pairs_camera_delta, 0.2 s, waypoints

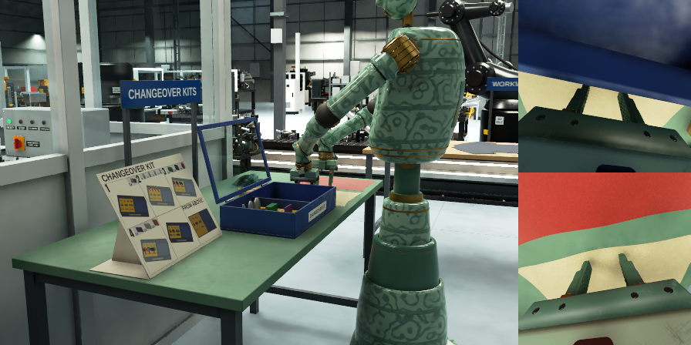R 293 62 2412, -6 100 1, 91 6 -41, 50. L 194 100 2208, 8 94 32, -91 -6 41, 50. Base. Camera 504, -1 -98 -17

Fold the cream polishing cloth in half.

R: position x=+0 y=+2 z=+1 | L: position x=+1 y=+3 z=+1 rotation rx=+0.0 ry=-0.1 rz=+0.0 | base forward=+0 left=+0 turn_left=+0.0
